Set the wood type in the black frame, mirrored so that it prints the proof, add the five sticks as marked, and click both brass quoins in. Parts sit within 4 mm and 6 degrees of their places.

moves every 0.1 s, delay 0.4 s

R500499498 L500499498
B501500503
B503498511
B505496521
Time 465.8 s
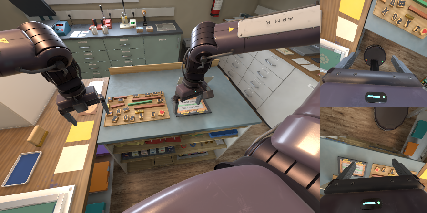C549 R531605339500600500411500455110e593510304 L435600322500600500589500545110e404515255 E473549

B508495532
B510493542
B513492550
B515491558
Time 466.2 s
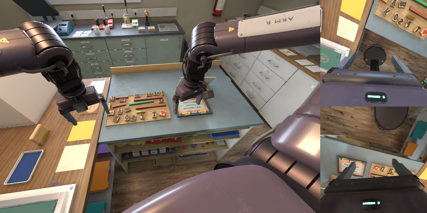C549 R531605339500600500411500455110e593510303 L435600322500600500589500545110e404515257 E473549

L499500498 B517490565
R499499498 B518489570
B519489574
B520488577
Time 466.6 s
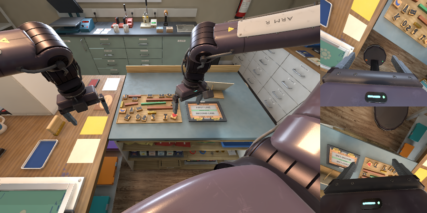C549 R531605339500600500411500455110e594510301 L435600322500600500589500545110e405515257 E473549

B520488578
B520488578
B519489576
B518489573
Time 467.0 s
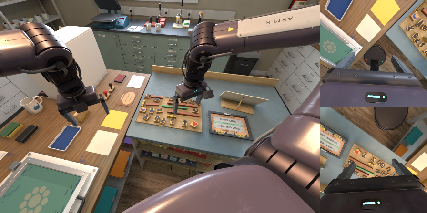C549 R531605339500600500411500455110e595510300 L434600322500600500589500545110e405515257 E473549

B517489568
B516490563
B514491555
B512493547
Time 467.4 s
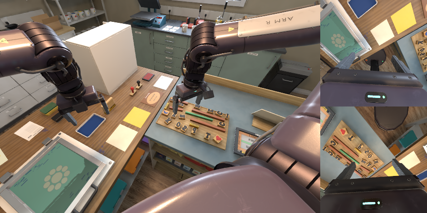C549 R531605339500600500411500455110e595510300 L435600322500600500589500545110e405515257 E473549

L500499498 B510494538
B507495529
B504497518
B502499507
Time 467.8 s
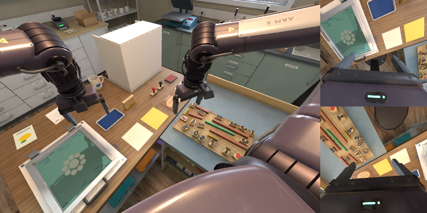C549 R531605339500600500411500455110e594510301 L435600322500600500589500545110e404515256 E473549

hold
hold
hold
hold
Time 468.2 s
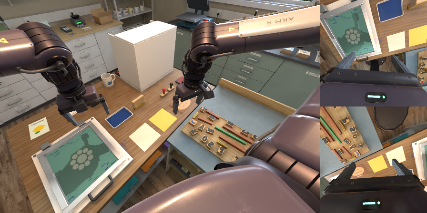C549 R531605339500600500411500455110e594510303 L435600322500600500589500545110e404515255 E473549

E499500
E486501
E459503
E426506
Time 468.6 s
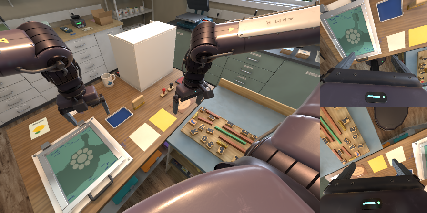C549 R531605339500600500411500455110e593510304 L435600322500600500589500545110e404515256 E473549

E395508
E373510
E363511
E368510
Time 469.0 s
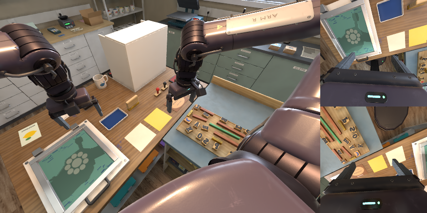C549 R520605342500600500415500447110e585510313 L426600315500600500585500553110e402515246 E468549

E385509
E415507
E450504
hold
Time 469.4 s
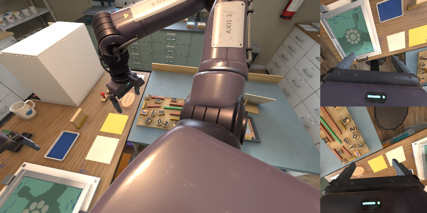C551 R460604336500600500455500411110e531509345 L393599265500600500545500589110e408514193 E437552

hold
hold
hold
hold
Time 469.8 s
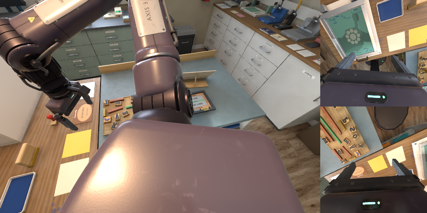C553 R425603315500600500489500401110e489509348 L387599225500600500511500599110e427514163 E416553

hold
R507498507500503499500
R512497518500506498500
R519495531500511498500e523500505
R526494542499515497500e531490498
R530493547499516496500e531485493
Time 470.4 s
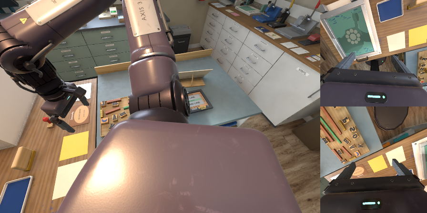C553 R424603314500600500491500400110e487509348 L388599223500600500509500600110e428514162 E415553

R530493548499517495500e526489493
R530493547499517495500e520487490
R529493548499517496500e516488490
R529492548499517496500e512493494
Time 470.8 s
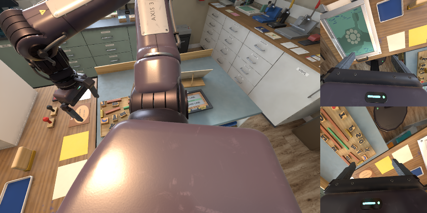C553 R432602327504600498475499403110e498509350 L388599223500600500509500600110e428514162 E415553

R530493547498517496500e506497497
R530494547498516496500
R529494547498516496500e493493495
R529493547498517496500e485491494
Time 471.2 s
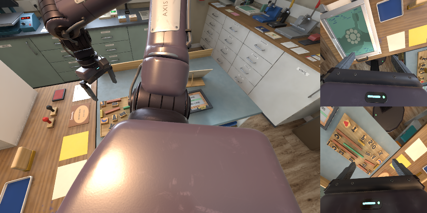C553 R444599348509599494451499413110e509504346 L387599223500600500509500600110e427514162 E415553

R528492546498517496500e482496499
R528493545497516497500e479503505
R528494546497516497500e474508508
R528494546497517498500e466511508
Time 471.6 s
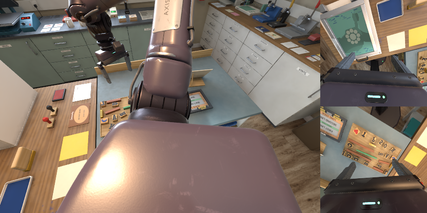C553 R457597370512598486431499428110e512502344 L387599223500600500509500600110e427514161 E415553

R526494544497516498500e460515508
R520495534498512498500e466517508
R513496521499508499500
R508497508
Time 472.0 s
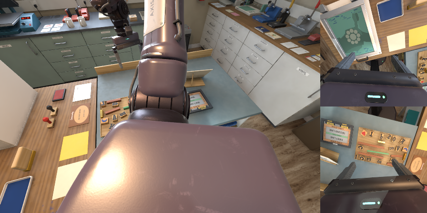C553 R469594391513597478415500448110e503502345 L387599223500600500509500600110e427514162 E415553

R504498501
hold
R501499498
hold
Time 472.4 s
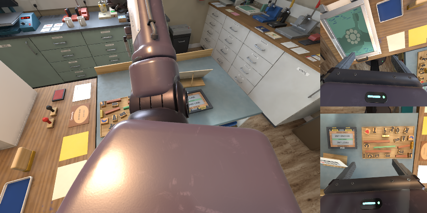C553 R477592406510595472406500465110e491508347 L387599223500600500509500600110e428514161 E415553

hold
hold
hold
R503498496
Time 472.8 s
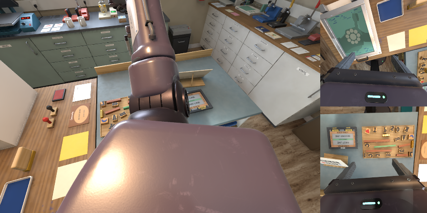C553 R478592407510595472406500466110e490509348 L387599223500600500509500600110e427514161 E415553

hold
R502499497
hold
hold
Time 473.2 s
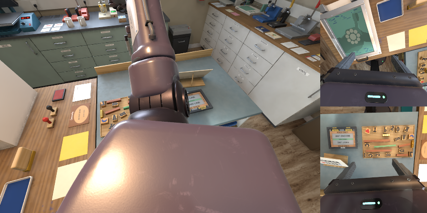C553 R478592407510595472406500466110e490509348 L387599223500600500509500600110e428514161 E415553

R504508499501495501460
R508520500502487501460
R515534501504478502460
R519545502505470504500
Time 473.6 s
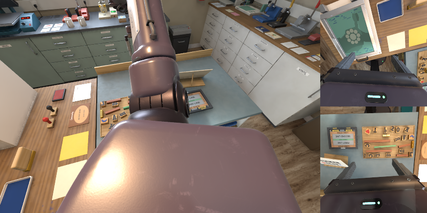C553 R478592406510595472406500466110e491508348 L387599223500600500509500600110e427514161 E415553

R520550503506466505460
R519551503506466506469e520509505
R518551501505466507500
R518551501504465507500
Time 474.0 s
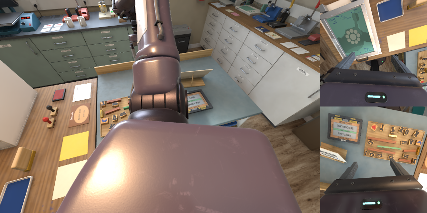C553 R483603407514597479418500443090e497509350 L387599223500600500509500600110e428514161 E415553

R518551501503465507500
R519551501502466507500
R518550501501468507500
R516548501501471506500
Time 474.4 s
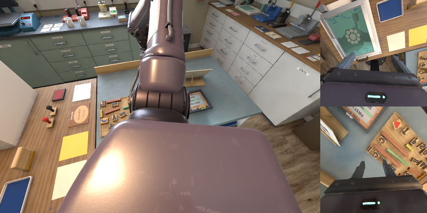C553 R490626409512599493458499409052e507513352 L387599223500600500509500600110e427514161 E415553

R511541500501479505500
R507532498500488503500
R504521499
R502512499501499500500
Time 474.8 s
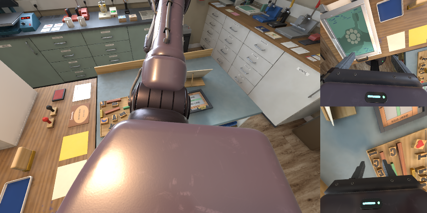C553 R498650410503600499507499400052e510522356 L387599223500600500509500600110e427514161 E415553

R501504499
hold
hold
hold
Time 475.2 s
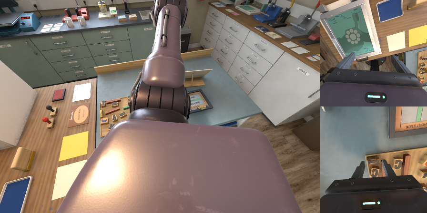C553 R500663410500600499524499403052e510533359 L387599223500600500509500600110e427514161 E415553

hold
R501498500
hold
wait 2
R500502499
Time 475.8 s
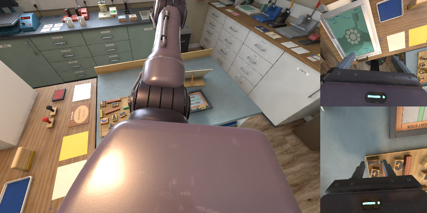C553 R500663410500600500524500403052e509534359 L387599223500600500509500600110e427514161 E415553

R500505499
R501509499
R501511500
R501512499
R501509499500500501483
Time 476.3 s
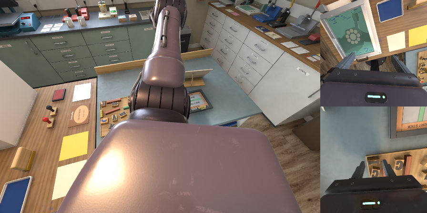C553 R500664410500600500524500403052e509534360 L387599223500600500509500600110e427514161 E415553

R501504498
R501500499
hold
hold
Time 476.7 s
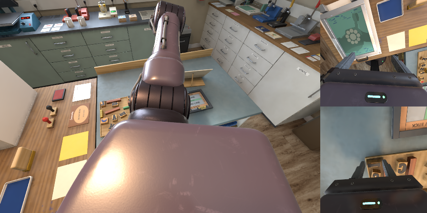C553 R500669410500600500524500403052e509539360 L387599223500600500509500600110e427514161 E415553

hold
R501498499500500500493
R501493499500500500504
R501486499
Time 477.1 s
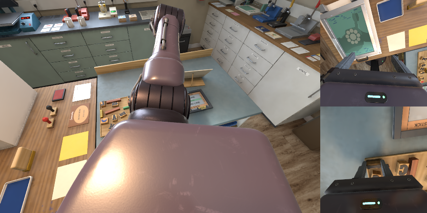C553 R500670410499600500524500403041e509540361 L387599223500600500509500600110e427514161 E415553

R502476498
R507470495
R524476486500499500500
R541487478
R552495478
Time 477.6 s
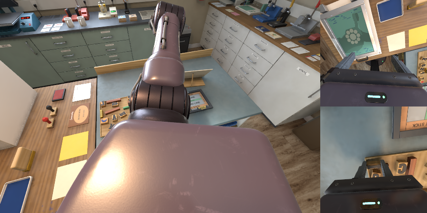C553 R500667410500600499524500403041e509537360 L387599223500600500509500600110e427514161 E415553

R556498483500499500500
R559500492
R559500499500499500500
R559500500
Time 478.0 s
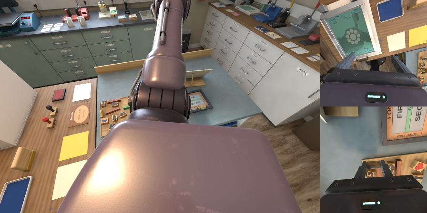C553 R510658405500600500525500403041e512526357 L387599223500600500509500600110e428514161 E415553

R559500497500499500500e505524506
R553502493
R546505492e501534506
R529508495501499500500e495536506
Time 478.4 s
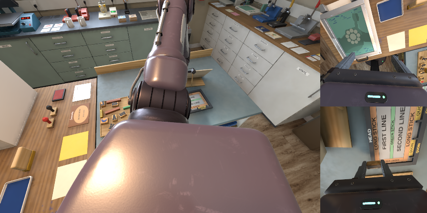C553 R534658401500600500526500403041e515527357 L387599223500600500509500600110e427514161 E415553

R512509497e489532505
R504506497e492520501
R502502497e498508500
Re500501500
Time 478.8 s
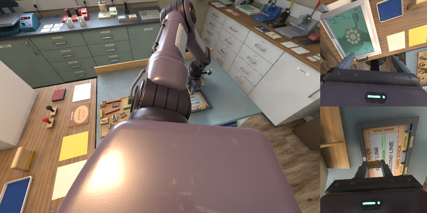C553 R557659399500600500527500404041e516539359 L387599223500600500509500600110e427514161 E415553

hold
hold
hold
hold
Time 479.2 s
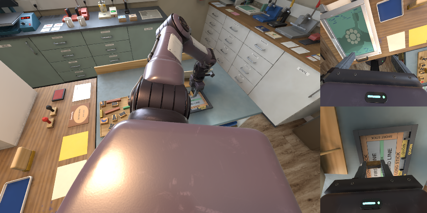C553 R560662398500600500528500404041e514547360 L387599223500600500509500600110e427514161 E415553

hold
R501503499499501500500
R501507498
R501512498500501500500
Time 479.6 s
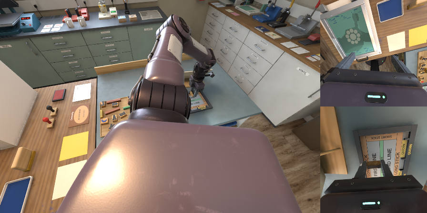C553 R560663399500600500528500404041e513548361 L387599223500600500509500600110e427514161 E415553

R501514499
R500512498
R501507499501500500510
R501503499500500500506
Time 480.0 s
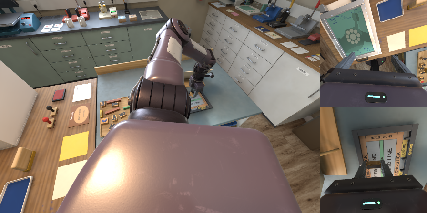C553 R560664398500600499527499404041e513551361 L387599223500600500509500600110e427514161 E415553

R501500499
hold
hold
hold
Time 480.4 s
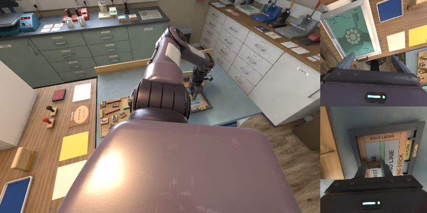C553 R560670398500600500526500403041e513557360 L387599223500600500509500600110e427514161 E415553

R501498499
R501493499
R500486498
R495477495501500500500e499464501 Le500500503
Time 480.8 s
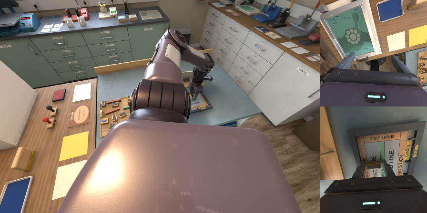C553 R560670398500600499526499403047e513558360 L387599223500600500509500600110e427514161 E415553

R488473490501501500505e494454500
R470480481500501500500
R454493472
R447499467499501501500
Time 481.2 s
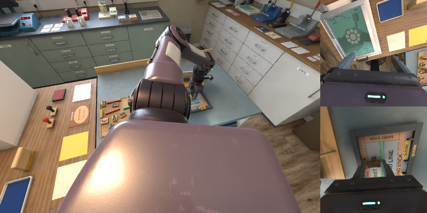C553 R560667398500600499526499403047e513554360 L387599223500600500509500600110e427514161 E415553

R449499467500502500500
R450499467500502500500
R451499467499502500500
R451499467499502500500
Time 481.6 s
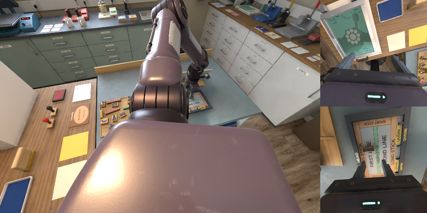C553 R548660391500600500525500403052e509533359 L387599223500600500509500600110e427514161 E415553

R451500467500502500500
R451500467500502501500
R451499468500502501500
R453501470500502500500
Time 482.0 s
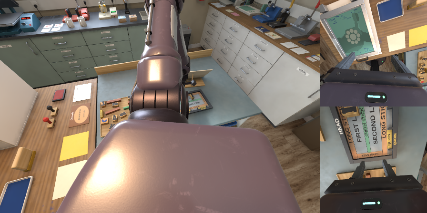C553 R526660377500600500522500402052e505520355 L387599223500600500509500600110e427514162 E415553

R459504473
R475508482e497511505
R491509492
R499506498
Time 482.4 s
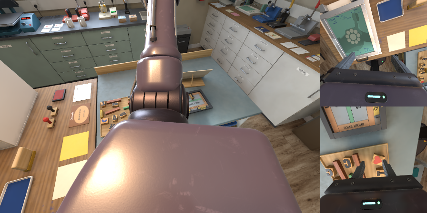C553 R503660363500600500519500402052e504515353 L387599223500600500509500600110e427514162 E415553

hold
hold
hold
R501502499
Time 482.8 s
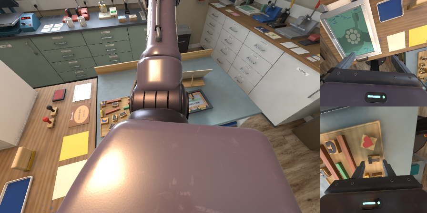C553 R491663355500600500518500402052e504518355 L387599223500600500509500600110e428514162 E415553

R502505499
R502509500
R501512499
R501512499
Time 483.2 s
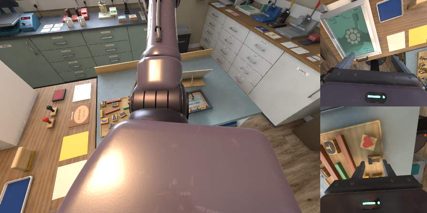C553 R491663355500600500518500402052e504519355 L387599223500600500509500600110e427514162 E415553

R501510498500500500483
R501505499
hold
R501499499
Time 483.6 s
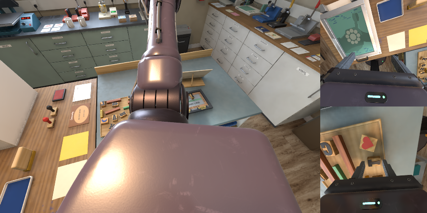C553 R491667355500600500518500402052e504523357 L387599223500600500509500600110e427514162 E415553

hold
hold
R501498499500500500494
R501493499
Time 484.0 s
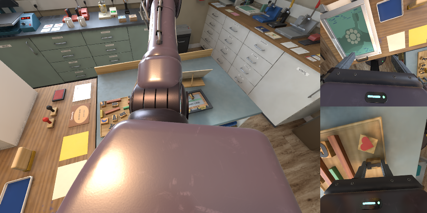C553 R491670355500600500518500402041e504526358 L387599223500600500509500600110e427514161 E415553

R501487499
R502477500
R506471502
R521477511
R538487521500499500500
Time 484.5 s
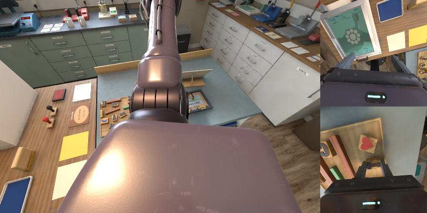C553 R492668355500600500518500402041e504525357 L387599223500600500509500600110e427514161 E415553

R547494528500498501500
R550498530500498501500
R551500530500498500500
R551500528
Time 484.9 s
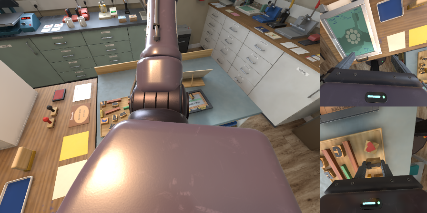C553 R498659359500600500518500402041e504514353 L387599223500600500509500600110e428514162 E415553

R550499528501499500500
R550499528501498500500
R550499529500498500500
R551500529500498500500
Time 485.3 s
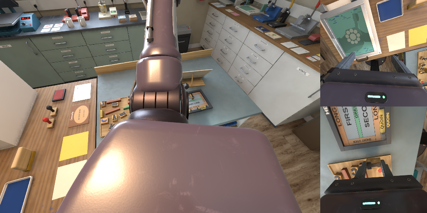C553 R519658372500600499521499402041e504515353 L387599223500600500509500600110e427514161 E415553

R551500529501498500500
R550500529
R545503528501499500500e506556508
R539506524501498500500
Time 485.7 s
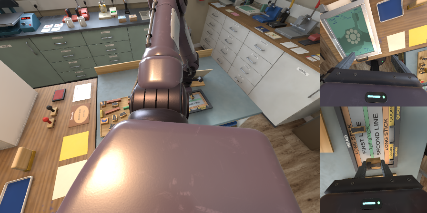C553 R541658385500600499524499403041e508524357 L387599223500600500509500600110e427514162 E415553

R524509512
R507510502
hold
R500500499500500500500
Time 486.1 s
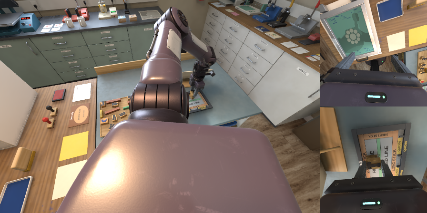C553 R562659398500600500526500403041e512543361 L387599223500600500509500600110e427514161 E415553

hold
hold
hold
hold
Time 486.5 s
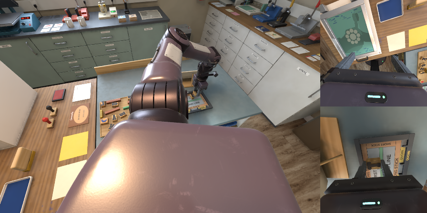C553 R565662399500600500527500404041e514556360 L387599223500600500509500600110e427514161 E415553

R501503499
R501508499
R500513499e505507498
R500515499e506507498
